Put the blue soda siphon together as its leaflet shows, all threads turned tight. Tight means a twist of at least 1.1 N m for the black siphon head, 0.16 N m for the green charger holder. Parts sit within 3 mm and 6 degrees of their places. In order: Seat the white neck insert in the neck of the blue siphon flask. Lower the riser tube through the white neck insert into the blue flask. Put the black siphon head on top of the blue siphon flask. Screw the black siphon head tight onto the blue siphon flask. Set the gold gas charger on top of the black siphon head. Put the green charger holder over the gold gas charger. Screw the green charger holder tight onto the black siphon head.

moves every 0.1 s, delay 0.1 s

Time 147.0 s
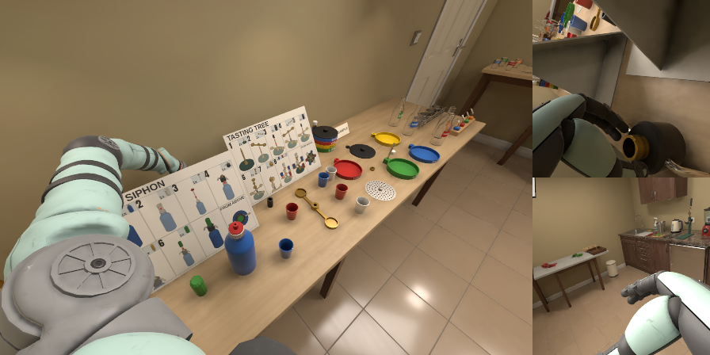C542 R686508246526556579595499470081t513490603i518589604m503590605e605530250 L423647404480594527404487474037t513485604i517435605m503436605e414557331 E534538

hold
hold
Lt500495500i500505500m500505500
hold
Lm500505500
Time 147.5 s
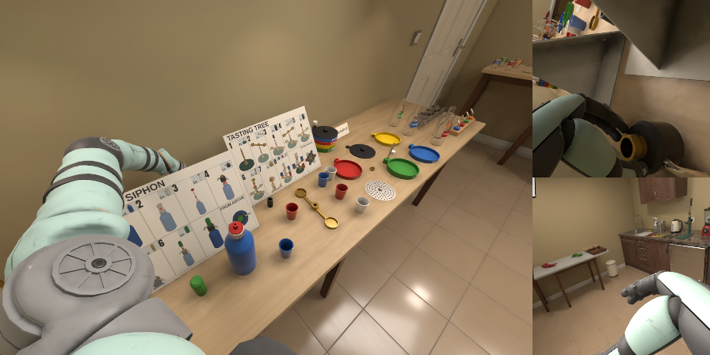C542 R686508246526556579595499470081t513490603i518589604m503590605e605530250 L423648404480594528404487474034t513484604i517437605m503438605e414558331 E534538

Lt500496500i500505500m500505500
Lt500501500i501500500m500505500
Lm500505500
Lm500505500
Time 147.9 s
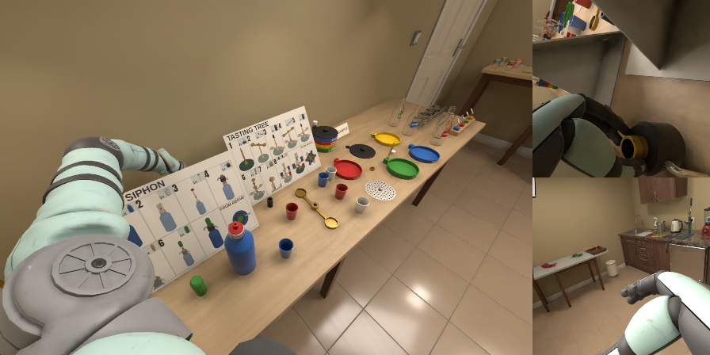C542 R686508246526556579595499470081t513490603i518589604m503590605e605530250 L423647404480594528404487474028t513482605i518439606m504444605e414558331 E534538

Lm500505500
Lm500505500
Lm500505500
Lm500505500
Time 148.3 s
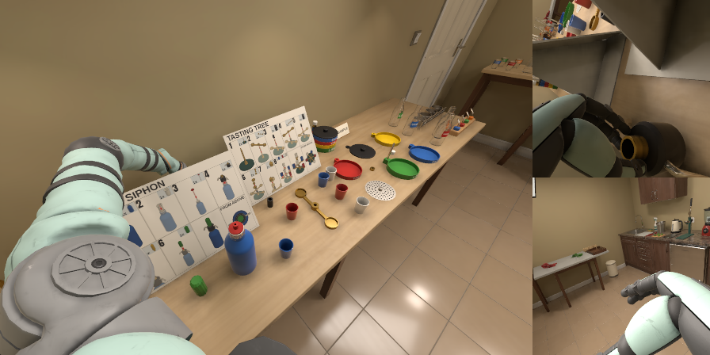C542 R686508246526556579595499470081t513490603i518589604m503590605e605530250 L423647404480594528404487474026t513483605i518439605m504450605e414558331 E534538

Lm500505500
Lm500505500
Lt500494499i499503500m500501499
Lt501487498i499507499m500502498
Lt501485497i499508498m500502498
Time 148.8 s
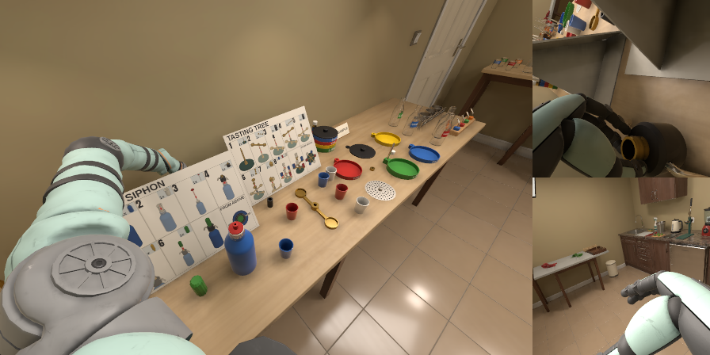C542 R686508246526556579595499470081t513490603i518589604m503590605e605530250 L423647404480594528404487474024t513483605i518439605m503454606e414558331 E534538

Lt501486497i500508498m500504498
Lt501485496i500511497m500505497
Lt501483495i500513497
Lt502481494i500515496m501505497
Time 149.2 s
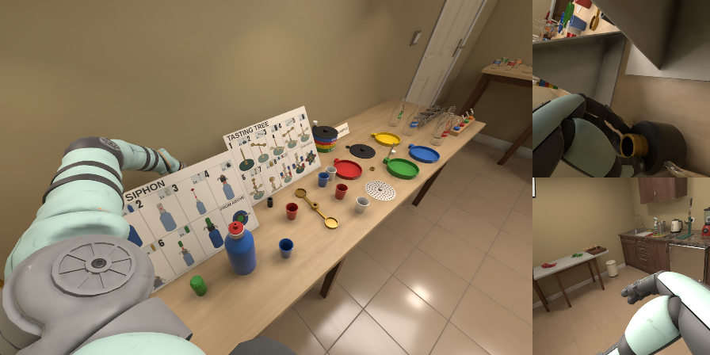C542 R686508246526556579595499470081t513490603i518589604m503590605e605530250 L423647404480594528404487474019t512479604i518440605m503455604e414558331 E534538

Lt503479493i499517495
Lt503477492i499518494m501506497
L500497498t503476492i499520494m500507497
L500495498t503479492m500508497
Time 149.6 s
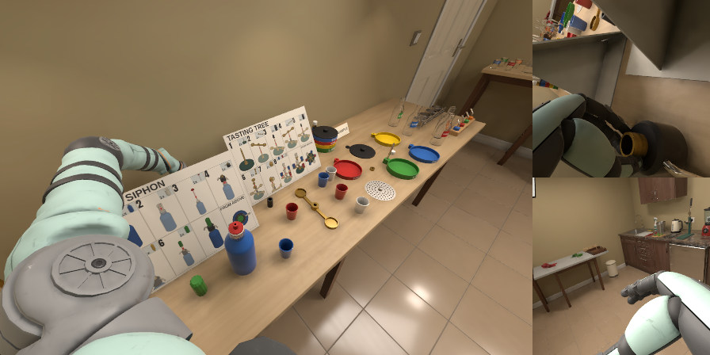C541 R686508246526556579595499470081t513490603i518589604m503590605e605530250 L423647404480594528404487474010t513474603i517444604m504457603e414558331 E534538

L500493499t502488496i500511497m500501501
L500492499t501497499i500507498m500498502
L500491499i500508498
L501492498t502494499i499510498m500500501
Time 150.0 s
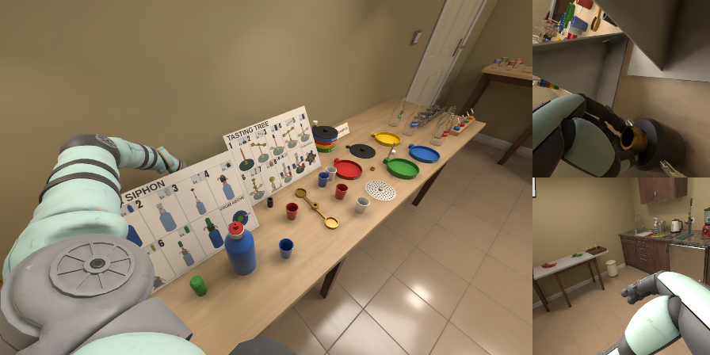C542 R686508246526556579595499470081t513490603i518589604m503590605e605530250 L423645404480594528404487474006t512471603i518443605m504461602e413556331 E534538

Lt502491498m500502500
Lt502488496i499511497m500503499
L500498499t502485495i500512496m500503499
Lt503483494i500514496m500503499
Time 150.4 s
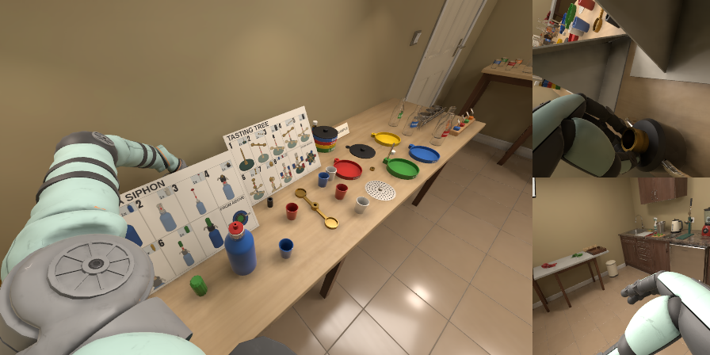C542 R686508246526556579595499470081t513490603i518589604m503590605e605530250 L424644404480594528404487474007t512473603i517444605m504462603e413555331 E534538

L500496498t503480492i499517494m500503498
L500493498t504480492i499518494m500503498
L500488498t504479492i499520493m501504498
L501481499
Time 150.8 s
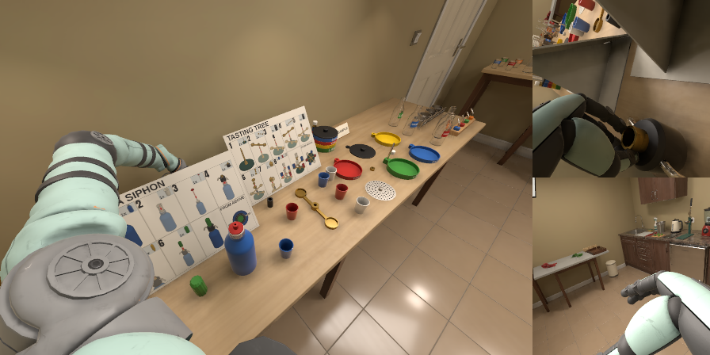C542 R686508246526556579595499470081t513490603i518589604m503590605e605530250 L423644404480594528404487474003t512470603i518444605m504464602e413554330 E534538

L501475499t504479491i498521492m501504499
L500471498t504478491i497522492m501505499
L501469496
L502468493
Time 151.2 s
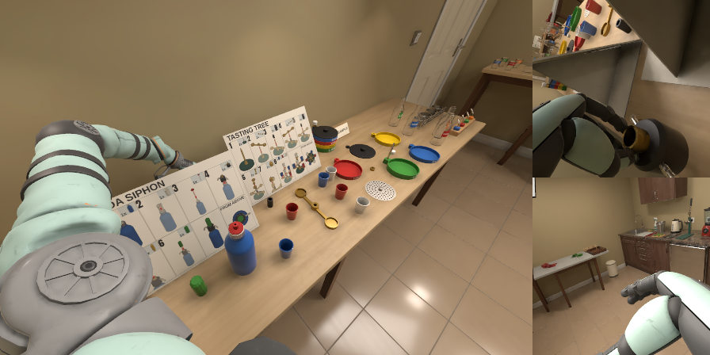C542 R686508246526556579595499470081t513490603i518589604m503590605e605530250 L423634404480594528404487474002t512470603i519445606m504465603e410547328 E534538

L503468492t505476490i498522491m501505497
L503468491
L502467491
L503466491
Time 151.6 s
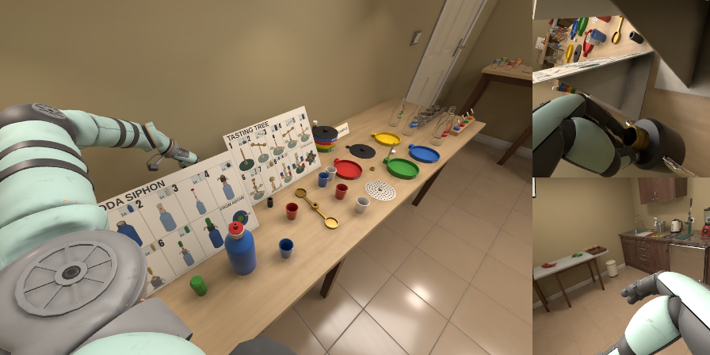C542 R686508246526556579595499470081t513490603i518589604m503590605e605530250 L424621401480594528404487474000t514469604i513446605m504468602e406538323 E534538

L503467492t500486492i503512495m500497500
L502466492
L502464492i502513495
L503464492t500487493
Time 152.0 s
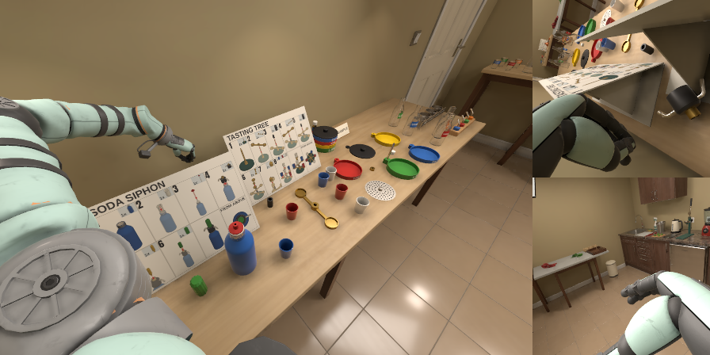C542 R686508246526556579595499470081t513490603i518589604m503590605e605530250 L425606398480594528404487474000t516459600i517453604m504468601e400533316 E534538

L502463492m500499500
L502462492t497506505i501502501m499491505
L502462492t497507504i502501501
L502461493t497505503i502502501
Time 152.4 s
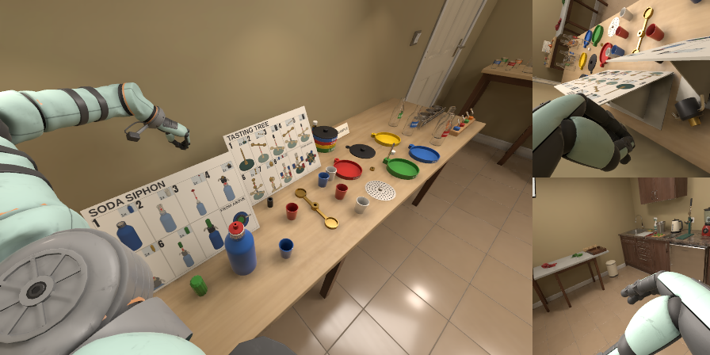C542 R686508246526556579595499470081t513490603i518589604m503590605e605530250 L426592395480594528404487474000t516458600i516452604m504468600e396531310 E534538

L503461494500501500500i501505500
L503461494500502500500m500499500
L502474496t500490496i499508497m500503498
L501490498500501499500t502479491i499514493m501506496
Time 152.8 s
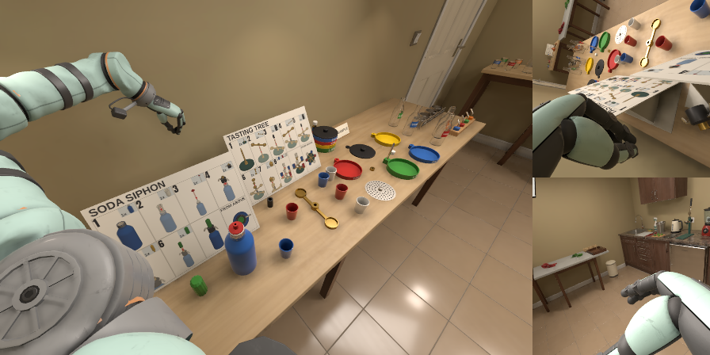C542 R686508246526556579595499470081t513490603i518589604m503590605e605530250 L427574393480594528404487475000t513465604i518455606m503459605e394530307 E534538

Lt502479490i499513493
Lt501490496i498506497m500503499
L500498499t500497498i496500499m500501500
Lt499505501i497493502m500502499
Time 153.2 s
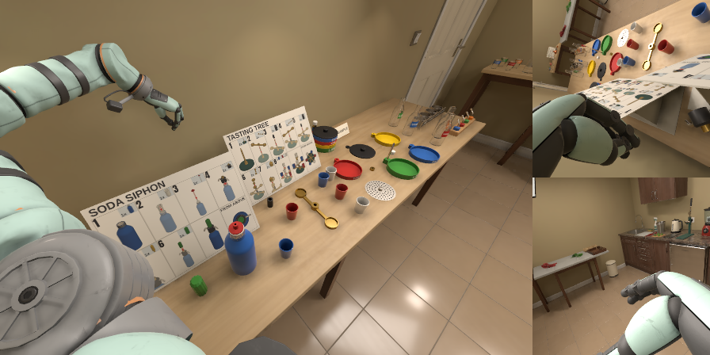C542 R686508246526556579595499470081t513490603i518589604m503590605e605530250 L428571392482594528404488476000t514457601i521461603m504461604e394530307 E534538

Lt499519504i499478505m501508485
Lt498538504i498464502m501508470
Lt496547501i496465499m501502463
Lt498535499i497473496m501497475
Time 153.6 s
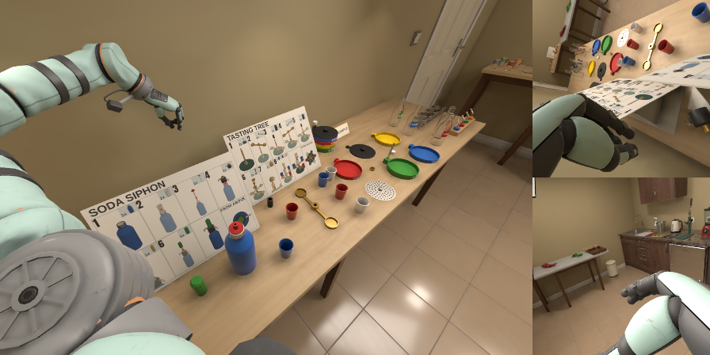C542 R686508246526556579595499470081t513490603i518589604m503590605e605530250 L428571392482594528404488476000t514465604i519445608m504466597e394530307 E534538

Lt501521497i496483495
Lt502511498
L500498498m500498498
Lm500498498
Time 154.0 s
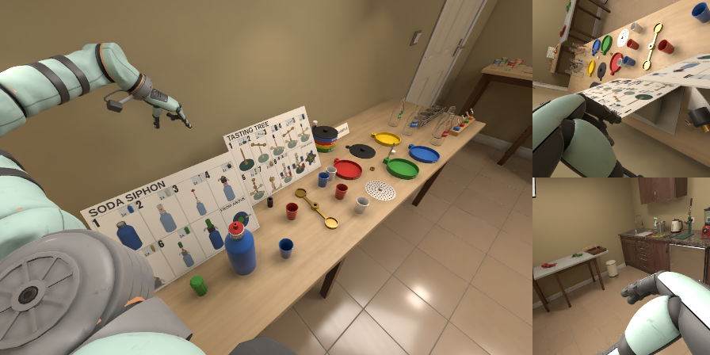C542 R686508246526556579595499470081t513490603i518589604m503590605e605530250 L428571392482594528404488476055t512508604i514415605m505465565e394530307 E534538

Lm500498498 B504500495
B513499481
B525499464
B534498453
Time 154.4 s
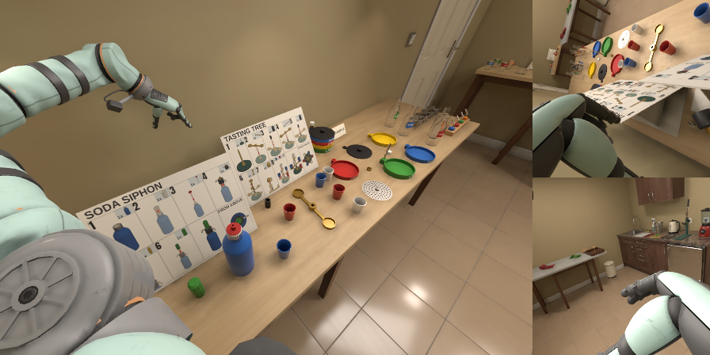C541 R686507246526555579595499470081t513490603i518589604m503590605e607530252 L428571393482594529404489476060t512511603i513414605m505463563e396530309 E534538

B535498451
B529498458
B518499474
hold
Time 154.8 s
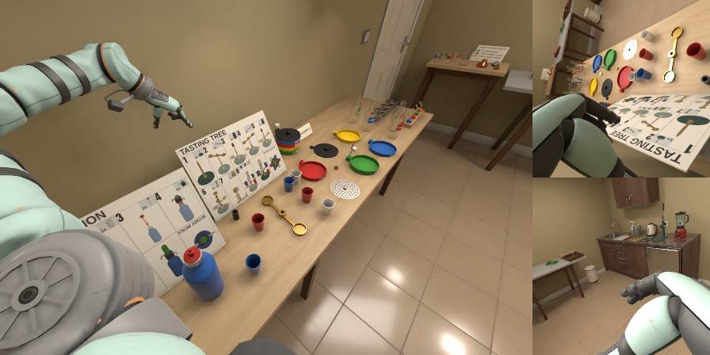C542 R686509246525556579595499470081t513490603i518589604m503590605e604530248 L428572392481594527404487476060t512511603i513414605m505463563e393530305 E534538

hold
hold
hold
hold
